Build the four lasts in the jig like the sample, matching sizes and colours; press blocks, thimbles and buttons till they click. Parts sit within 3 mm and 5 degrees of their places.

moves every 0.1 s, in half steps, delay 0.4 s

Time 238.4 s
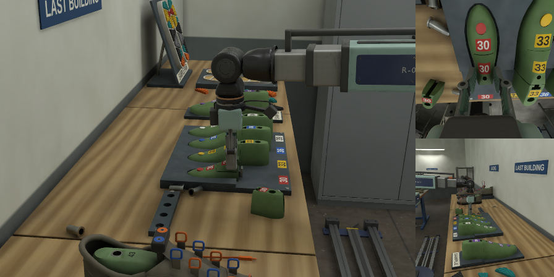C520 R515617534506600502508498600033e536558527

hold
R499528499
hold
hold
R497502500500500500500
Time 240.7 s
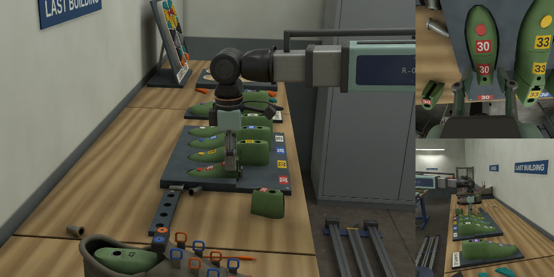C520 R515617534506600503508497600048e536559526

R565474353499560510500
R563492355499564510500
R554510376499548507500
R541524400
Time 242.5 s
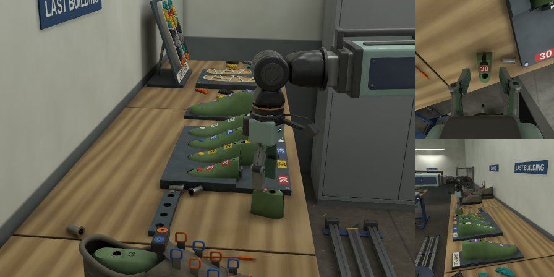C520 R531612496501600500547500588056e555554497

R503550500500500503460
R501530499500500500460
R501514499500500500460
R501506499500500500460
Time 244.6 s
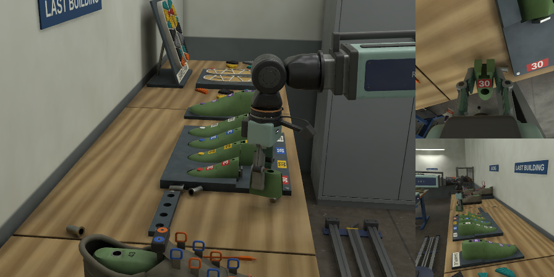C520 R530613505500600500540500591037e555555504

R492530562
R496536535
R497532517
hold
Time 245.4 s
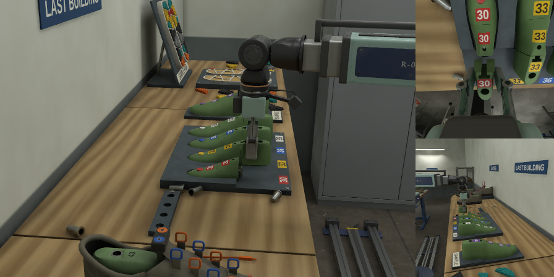C520 R527610533500600500509500600037e551553526

R490514502500502500500
R487518502
R487518502
R493518502
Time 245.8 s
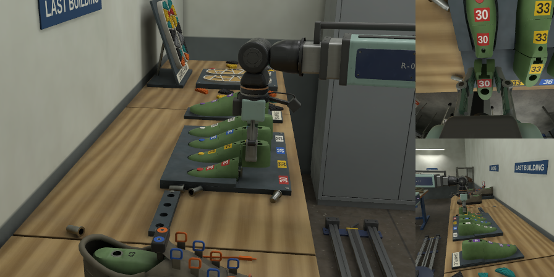C520 R527611533500600500509500600037e551554526

R497520500
R500520500
R500518500
hold
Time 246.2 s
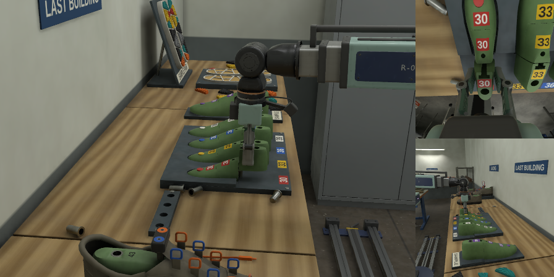C520 R525614533500600500510500599037e549556526

R500506500
hold
hold
hold
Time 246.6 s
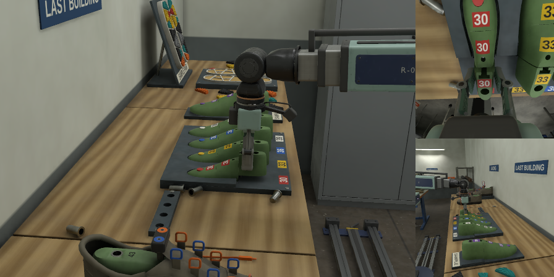C520 R525617533500600500510500599037e549558526

R500506500
R500512500
R501516499500498500500
R501516499
hold
R500508500500498500513
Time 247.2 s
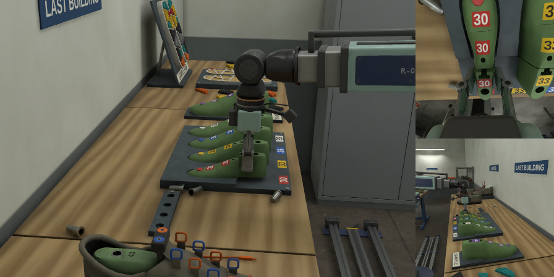C520 R525618533500600500510500599037e549559526

hold
R500506500
R500506500500500500500
hold
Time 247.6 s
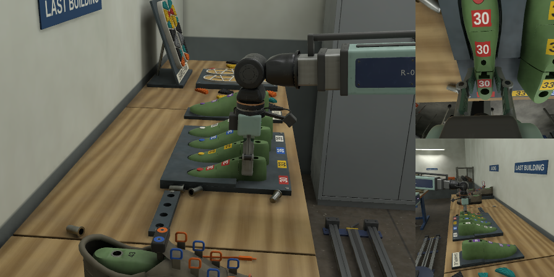C520 R525620533500600500510500600037e549561526

hold
hold
hold
R500492500
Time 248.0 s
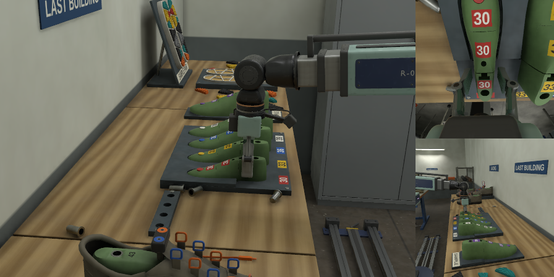C520 R525621533500600500509500600050e549562526

R500482500
R503452497
R507428490499496499483
R517418471500474492500
R528428452500446483500
R536452434504414473500
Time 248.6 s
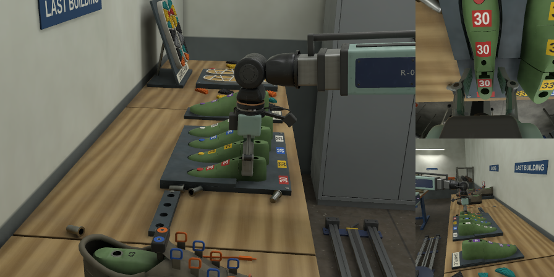C520 R525619533500600500509500600050e549561526

R541474426509390467500
R544494423515376464500
R543506427519372466500
R537516436521386473500
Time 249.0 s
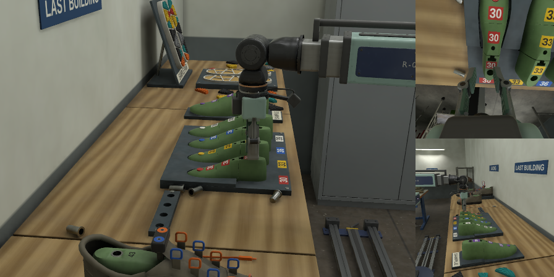C520 R528608529505600500493500600033e549552523

R532526447520406480500
R525540454513440487500
R519552463507468493500
R512550476
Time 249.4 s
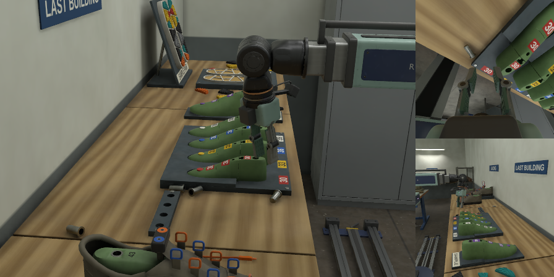C520 R534607517518597517434499575033e548551508

R507538487
R503522494
R501510499500500500500
hold
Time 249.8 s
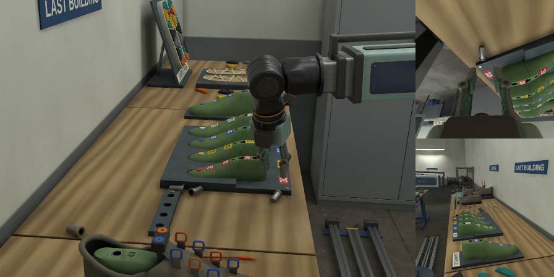C520 R538613510517594529413500549033e553557495

hold
R500500500
hold
R500500500500500500496
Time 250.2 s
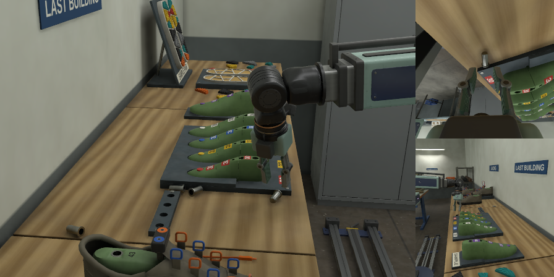C520 R539617509517594530412501548033e554560493

R500504500
R499508501
R499516501501500501500
R497524503
R499536501
R499544501
R500544500
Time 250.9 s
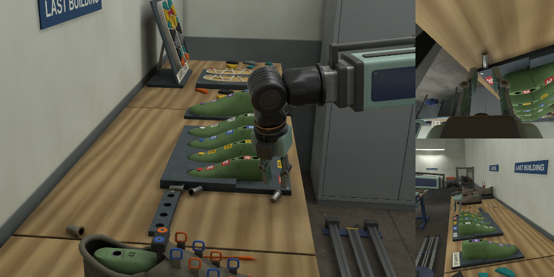C520 R539617509517594530412501548029e554561493

R499534499
R499522499
R500510500500500500471
hold
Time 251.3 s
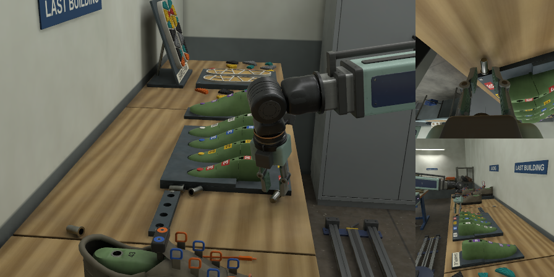C520 R538623509517594530412500548029e553565493

hold
hold
R501502501
hold
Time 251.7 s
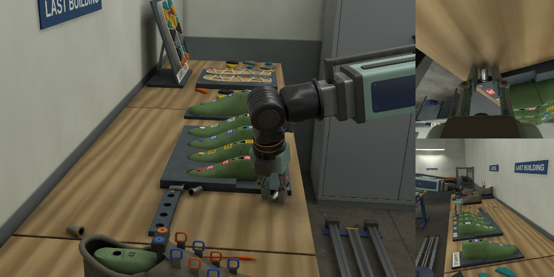C520 R538626509517594531412500548028e553568493

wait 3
R499494501
R496484499500496500500
R482474493500470500500
R467474485500442500500
R463490481500432500500
R466510481500438500500
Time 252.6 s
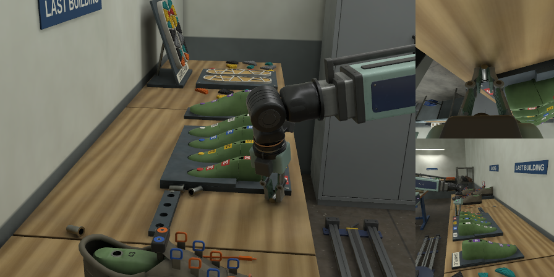C520 R538626509517594531412500548013e553568493

R476522488500458500500
R487524493
hold
R499508499499496501515
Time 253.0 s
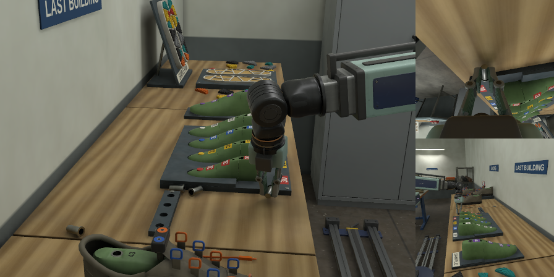C520 R534623507510594533404500528013e554565490

hold
R500502503500500500500
hold
hold
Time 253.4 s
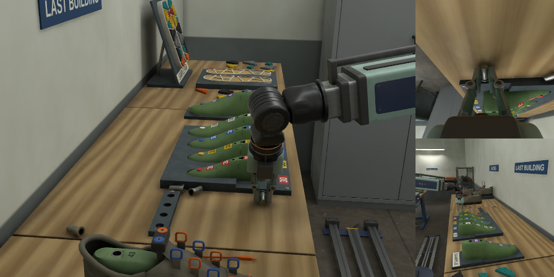C520 R532626506504594535400500510013e554568489

hold
hold
hold
hold
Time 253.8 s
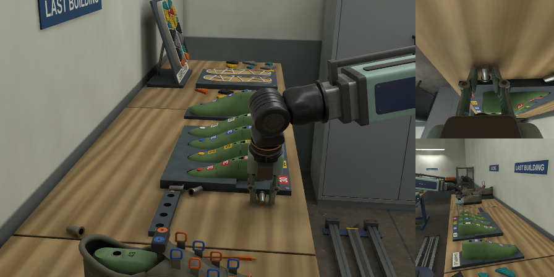C520 R531626506503594534400500509028e554568489

R500492500
R501484501497500500510
R502470507480500503500
R500460514458498503500
R499454518431498505500
R499454521407498507500
R500458523400498508500
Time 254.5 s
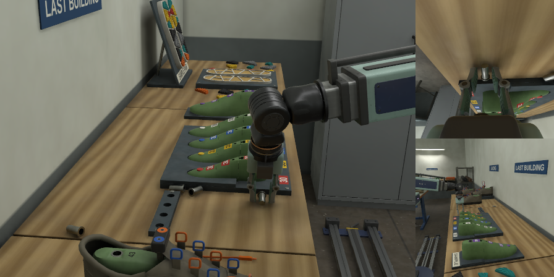C520 R531626506503594534400500509028e554568489

R500464523403498511500
R499478518427498509500
R497496511455498506500
R497506506
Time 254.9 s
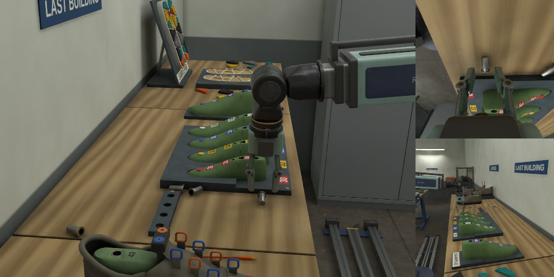C520 R532619508502600504400501509038e556560504

hold
R500504500497500500500
hold
hold
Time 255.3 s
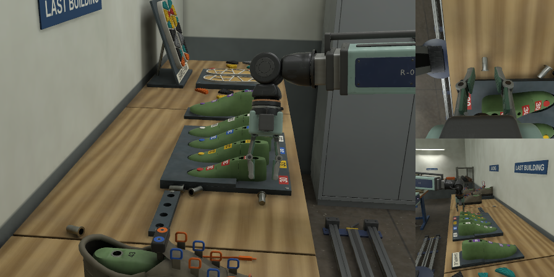C520 R532615512497592462400500508038e557560526

R500502500
R500508500500502500500
R500518500
R500538500
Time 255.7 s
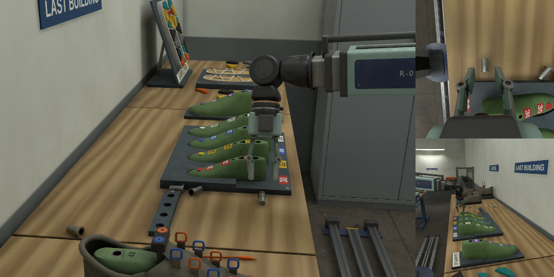C520 R532616512497591458400500507038e557562528

R500554500500502500500
R500554500
R500542500
R500524500
R500512500500500500462
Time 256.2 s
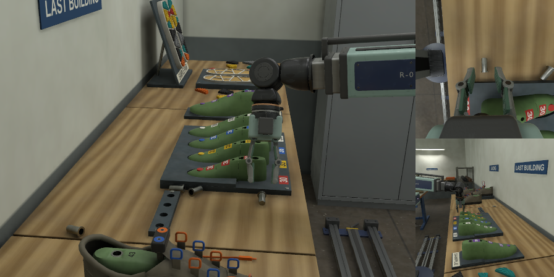C520 R532619512496591458400500508038e557564528

hold
R500502503
hold
hold
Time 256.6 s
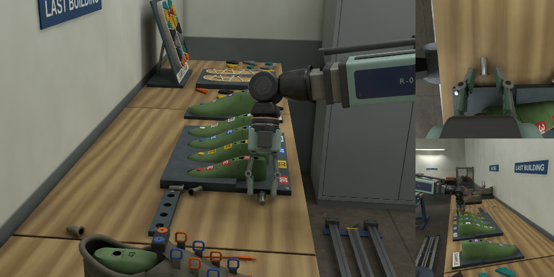C520 R532626512496591458400500509038e557570528

hold
hold
hold
R500494500
